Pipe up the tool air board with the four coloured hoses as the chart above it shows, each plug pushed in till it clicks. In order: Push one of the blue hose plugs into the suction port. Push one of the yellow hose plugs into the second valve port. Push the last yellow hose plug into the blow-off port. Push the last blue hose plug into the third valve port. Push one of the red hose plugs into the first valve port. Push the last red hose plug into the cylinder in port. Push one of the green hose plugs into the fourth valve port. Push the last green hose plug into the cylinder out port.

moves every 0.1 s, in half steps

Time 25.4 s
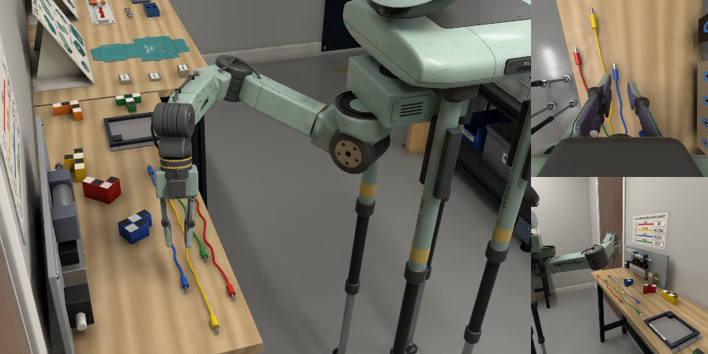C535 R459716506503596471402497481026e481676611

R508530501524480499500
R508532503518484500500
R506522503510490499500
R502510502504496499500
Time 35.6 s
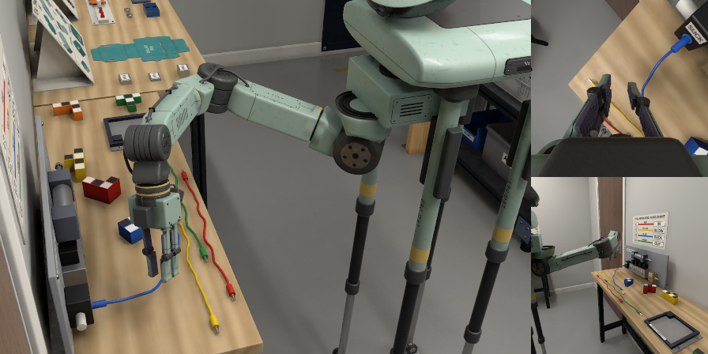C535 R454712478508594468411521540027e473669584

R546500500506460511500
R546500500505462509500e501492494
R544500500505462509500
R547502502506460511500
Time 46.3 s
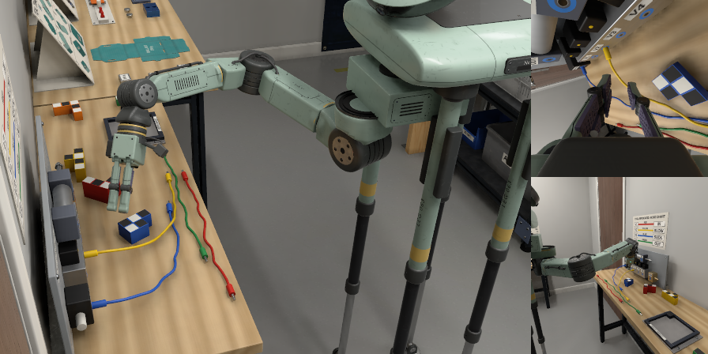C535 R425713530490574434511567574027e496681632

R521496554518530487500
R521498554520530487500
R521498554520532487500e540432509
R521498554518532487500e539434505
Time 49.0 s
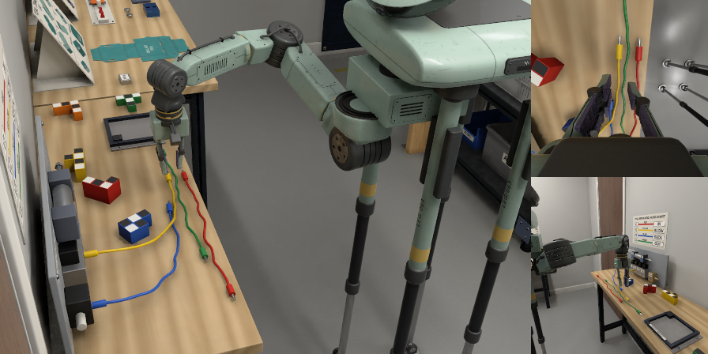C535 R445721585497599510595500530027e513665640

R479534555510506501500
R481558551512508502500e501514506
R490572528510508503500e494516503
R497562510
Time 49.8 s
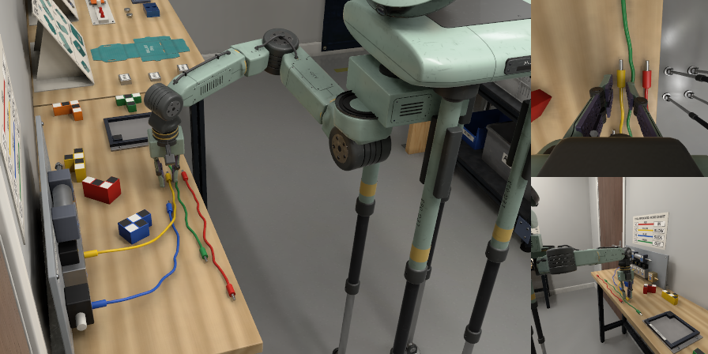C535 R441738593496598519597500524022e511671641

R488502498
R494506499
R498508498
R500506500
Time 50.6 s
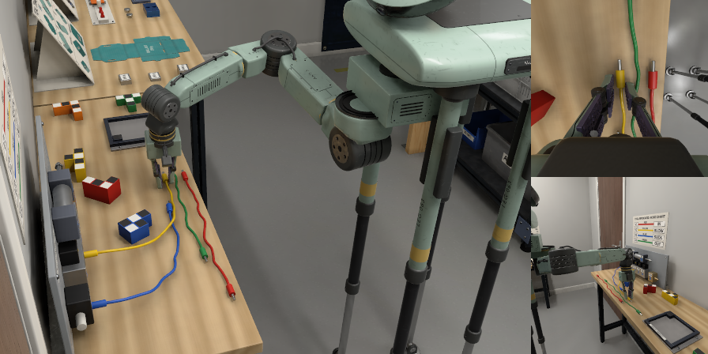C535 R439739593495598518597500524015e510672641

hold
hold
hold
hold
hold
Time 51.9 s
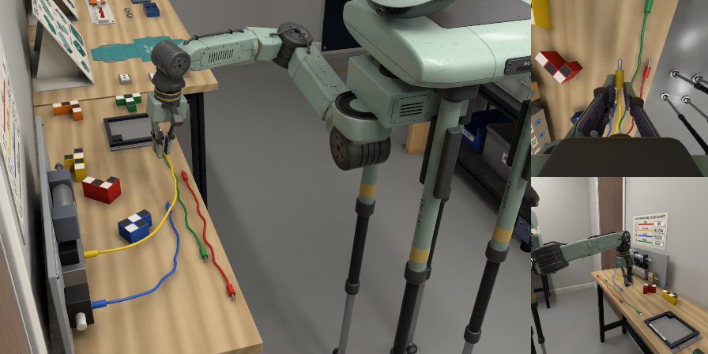C535 R439714592485599501587513548013e520668645

R484454484479466511500
R481462478481468511500e497520504
R474470473481468511500e490520501
R471474468479468511500e480532499
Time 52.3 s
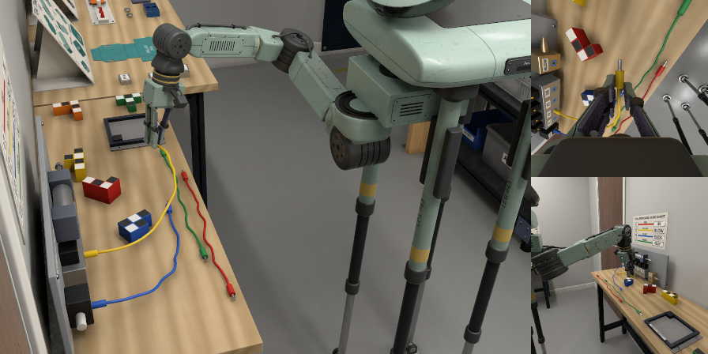C535 R435705587479596482572527564013e520673647

R467484466479468511500e473538496
R465490464481466511500
R463496465481466511500
R463498463479466511500
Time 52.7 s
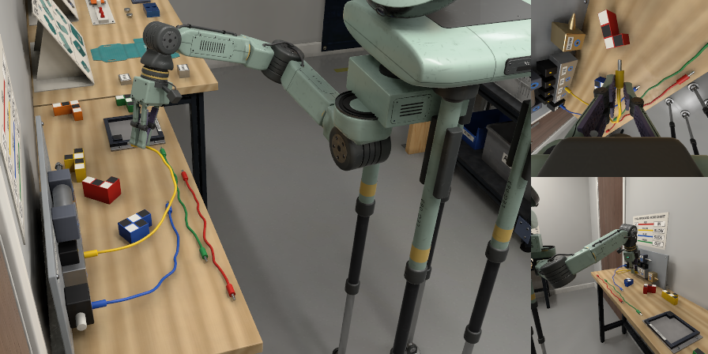C535 R428703580479591464553541574013e513681645

R463502463479468511500
R463504463482468513500
R463504463480468513500
R463504463479468511500e462532475
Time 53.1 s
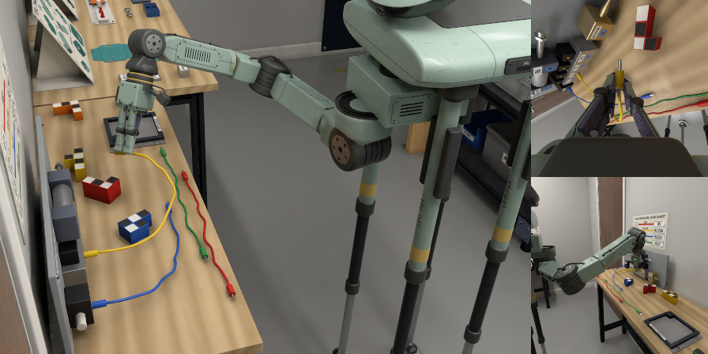C535 R422703574482584449534554577013e505690641

R463510463479468511500
R463518465482466513500
R468530472482468513500
R473540479481468511500
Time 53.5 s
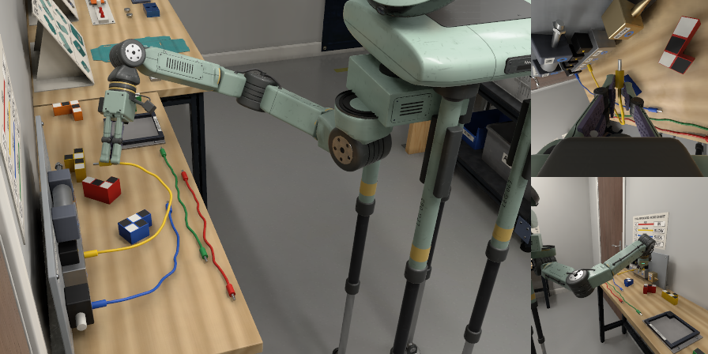C535 R413707566491574433508568573013e497698634

R480550487481468511500
R485556492481468511500
R488570498481470511500
R486576498485474508500e484542472
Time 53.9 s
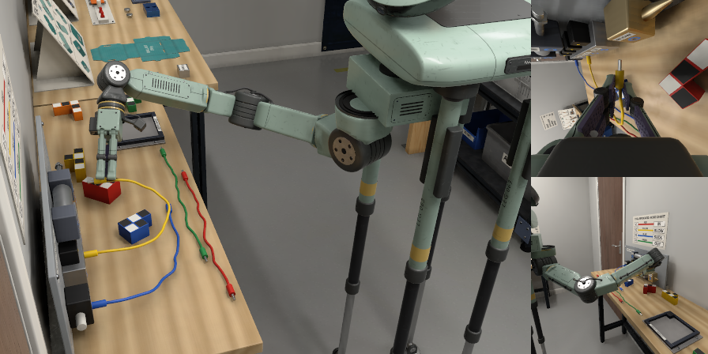C535 R410716564502564424489576564013e492709628

R475560491493486505500
R464534489498494502500
R473514492
hold
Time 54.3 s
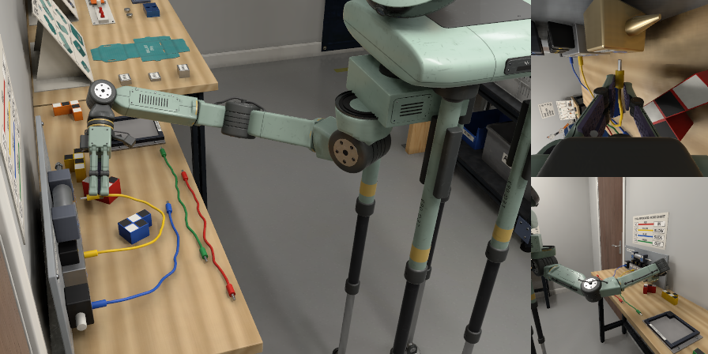C535 R404727562508560420481579558013e487711621

hold
hold
hold
hold
hold
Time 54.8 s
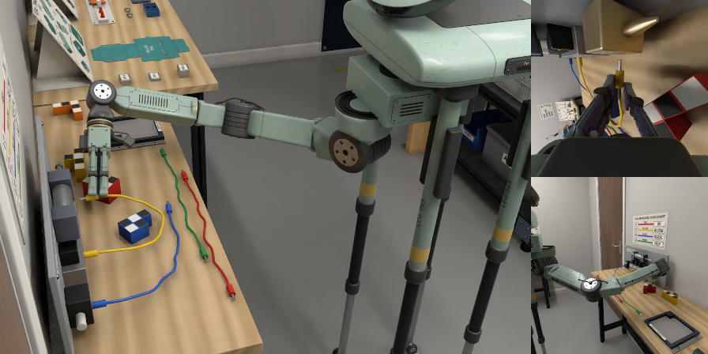C535 R404727562507560421481579558013e487711622

R496498499
R491496495500500498500
R487496494
R485500496
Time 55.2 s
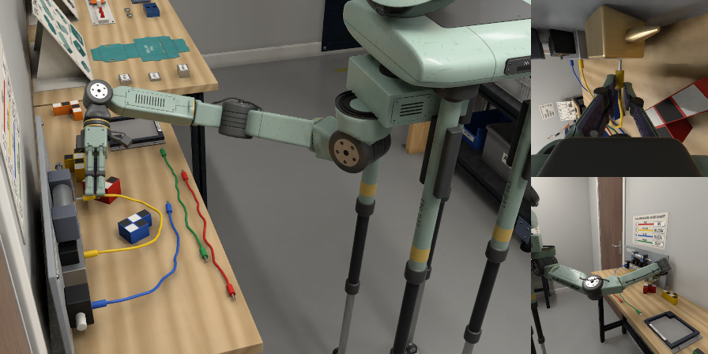C535 R402727561508560420482579558013e486710620

R483500496
R483500494
R481500492
R481500492
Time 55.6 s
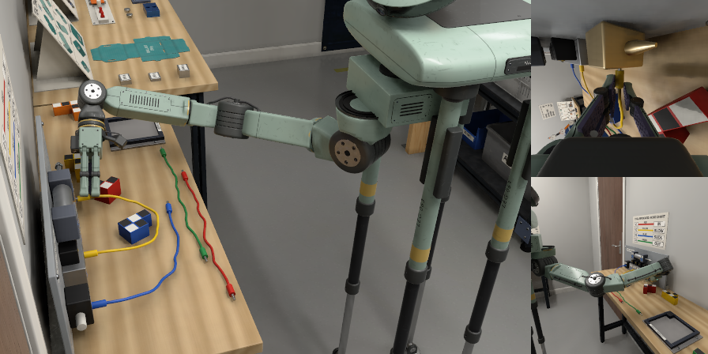C535 R400727560509560421482579558013e483708616

R481502494
R481502492
R485502494500502502500
hold
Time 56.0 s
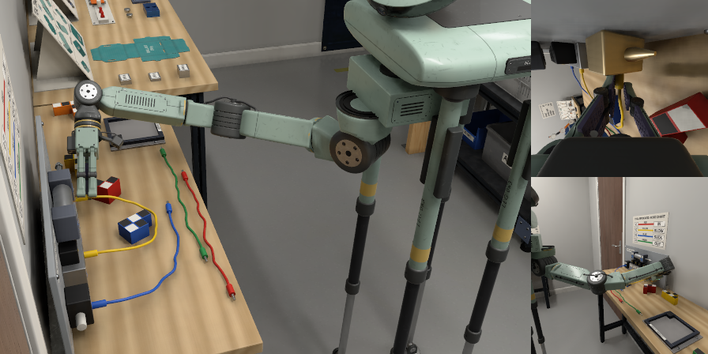C535 R398727560509561421481579558013e481706613

R489500495
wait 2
R496500499498502502500
R502498500500500500500
hold
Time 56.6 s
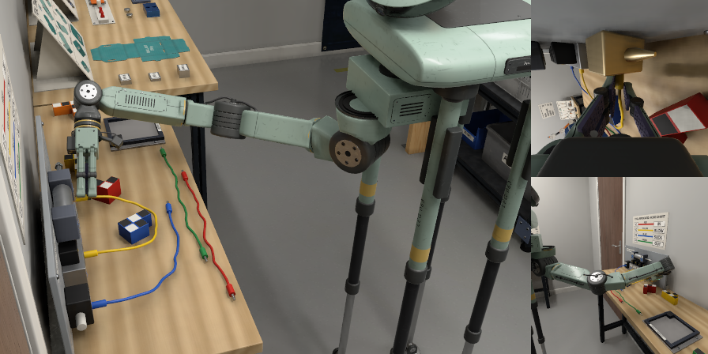C535 R398727560509561421481579559013e481706613

R502498500
hold
hold
R502498500498500500515
R502498500498500500511
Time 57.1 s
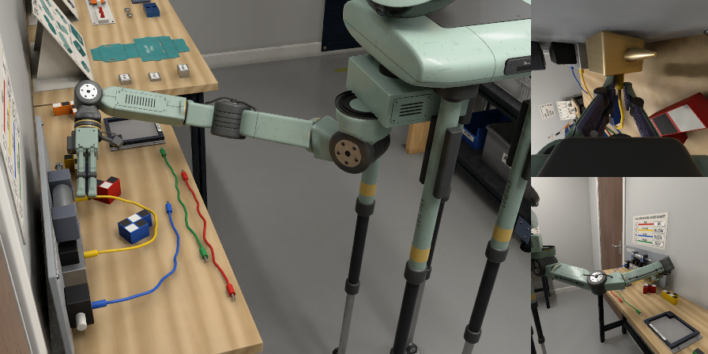C535 R398727560509560421481579558015e481707614

hold
hold
hold
hold
R506488511502502498500
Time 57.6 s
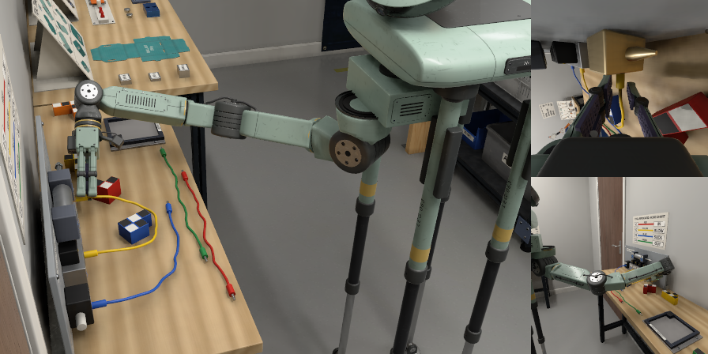C535 R398727560509560421481579558024e481707614

R514464532504504497500
R521450540508512497503e524474545
R528452525513522492503
R531464508517530488500
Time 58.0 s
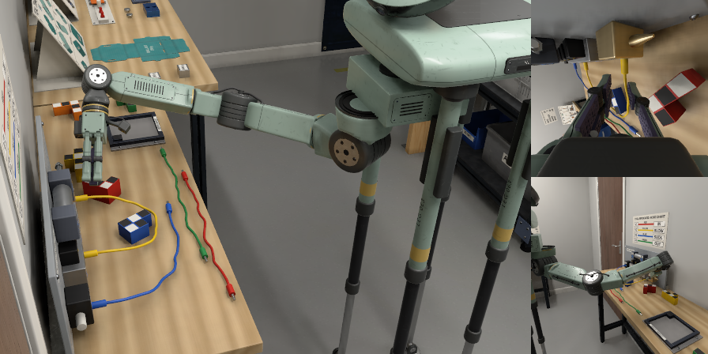C535 R402719566504564424489576564027e486703622

R534472499518532487500
R534478497518532487500
R538484497518534487500
R538488495517532488500e533474536
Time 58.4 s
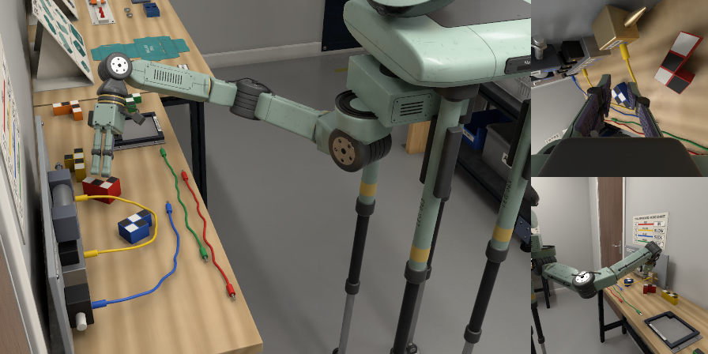C535 R408714565495573432509568573027e494700631

R540492495518532487500e535468534
R539494493518532487500e530466528
R537496493518532487500e525462521
R539496491518532487500e520458515
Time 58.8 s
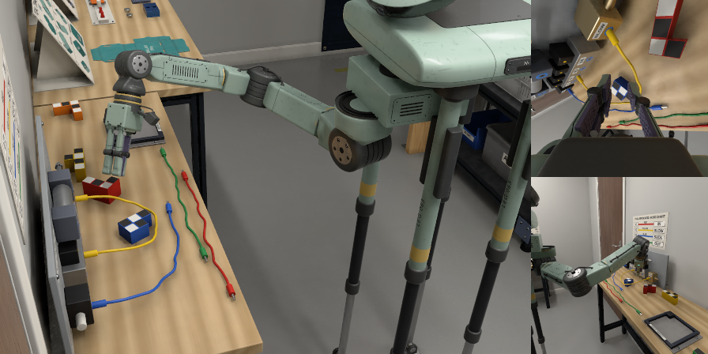C535 R417712564486583447535555576027e501693637

R539498491518532487500e515456510
R539498491518532487500e515456508
R537498491518532487500e512448502
R537498491518532487500
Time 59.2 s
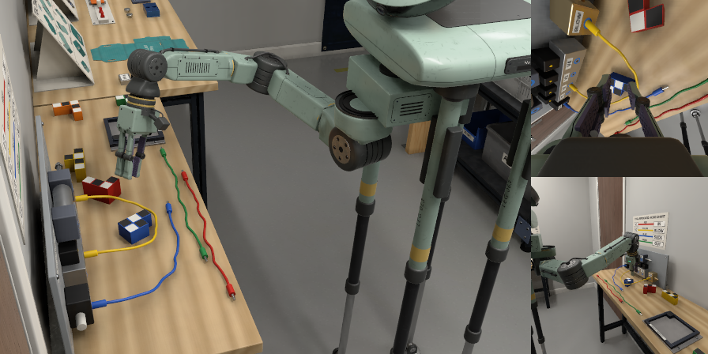C535 R426712562482591462556541572027e504683639

R537498491517532488500
R537498491517532488500
R537500491518532487500
R537500489518532487500
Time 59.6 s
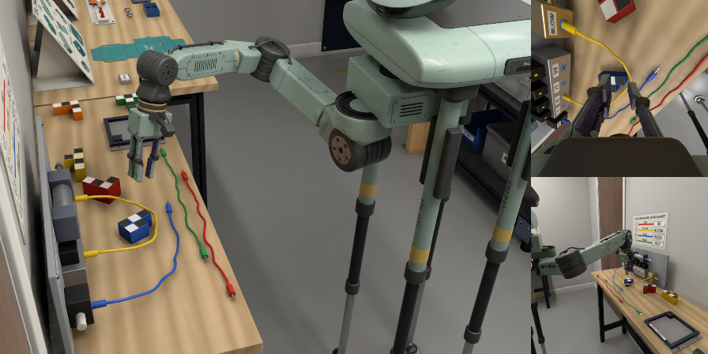C535 R433712560483596478575527561027e504673637

R535502491518532487500
R535504491518532487500e492446473
R535506491520534487500
R533512492518534487500e480472470
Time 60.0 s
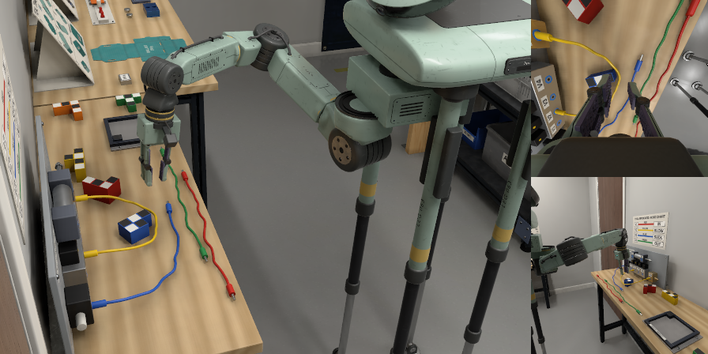C535 R440712559487599493587514547027e503663632

R531518492518532487500e470502474
R529532492517528488500e471510478
R525544493513522490500e478508483
R516540496507514495500e487504490
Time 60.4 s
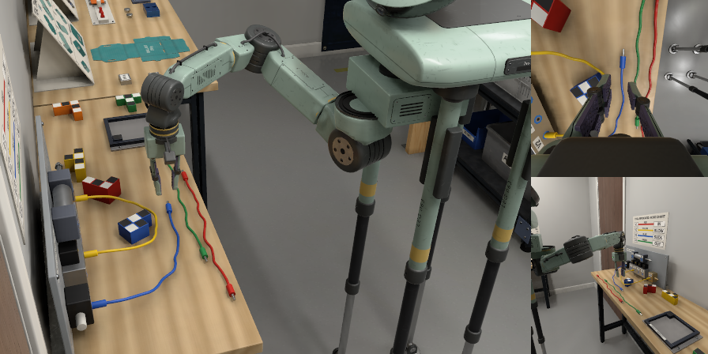C535 R447719557496600508597501526027e498663628

R506522499
R502506500
hold
hold
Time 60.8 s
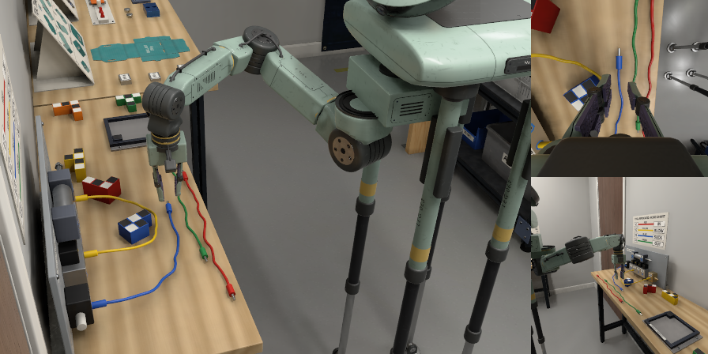C535 R447722557497600510597500524027e497664627

hold
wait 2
R495528509508502501500
R492556517514502502500
R492572519514502502500
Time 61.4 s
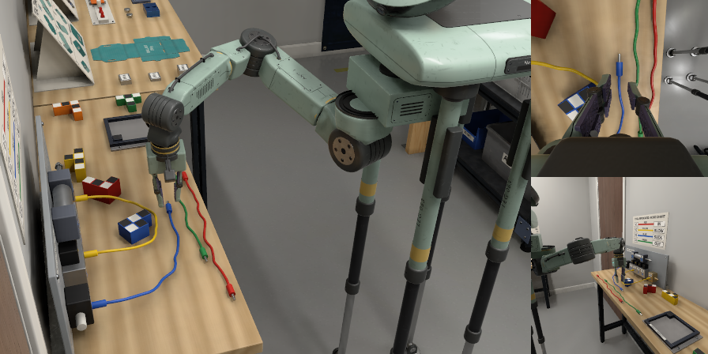C535 R446729559497599516597500523027e496665626

R496564515510502503500
R497552510506500501500e492516497
R499538506e496508499
R500520502
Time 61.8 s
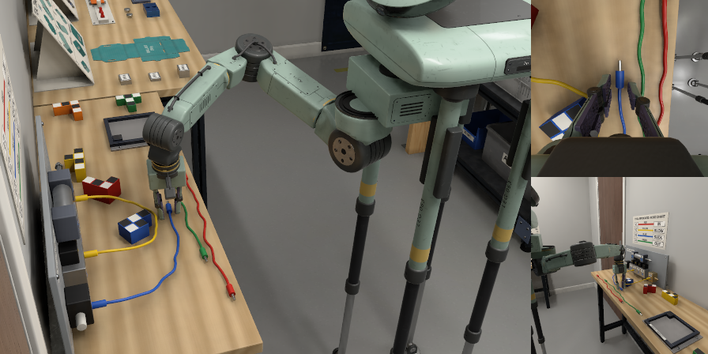C535 R446739561496598520597499522027e494668626

R500506500
hold
R500504500500500500473
hold
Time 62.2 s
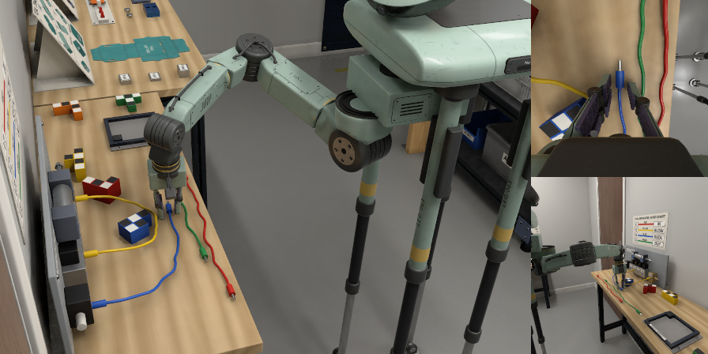C535 R446739561496598519597500522026e494668626

hold
hold
hold
hold
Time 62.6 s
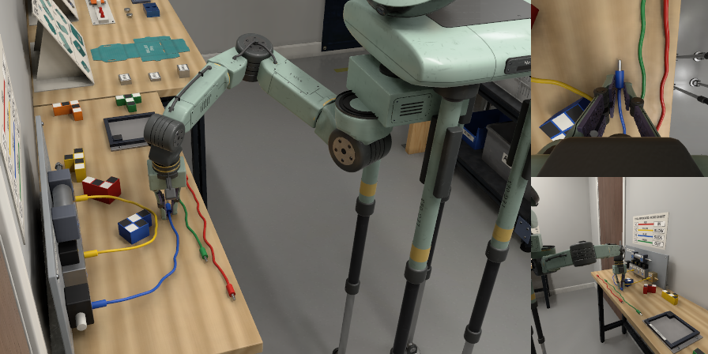C535 R446739561495598519598500522013e494668626

hold
hold
R500464498
R499424496500498500500
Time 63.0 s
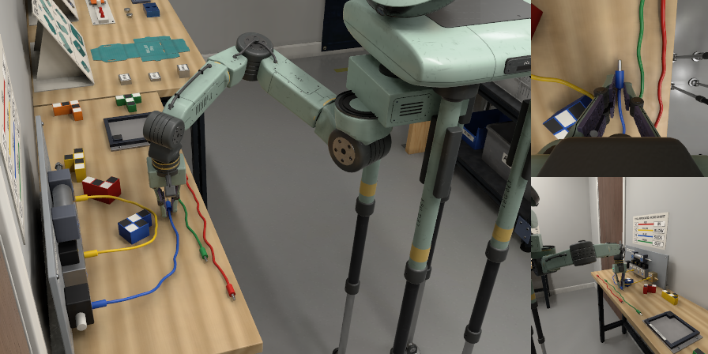C535 R446734561496598519597500522013e494668626

R501402496494490503500
R504410497489478506500e533474520
R499428496483470508500e538486529
R497440494481468511500e535504534
